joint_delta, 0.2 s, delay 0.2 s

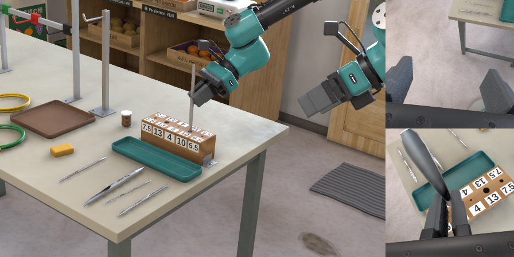R joints -8 45 84 55 20 87, 763 -76 967, 56 59 -58, 72 -69 0, 9. L joints -2 -10 129 117 -22 29, 433 277 1151, 74 8 -67, -15 -95 -29, 94. Camera 352 1297 1560, 26 -86 -43, -95 -32 6

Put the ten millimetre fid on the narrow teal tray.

R486478500441504572491
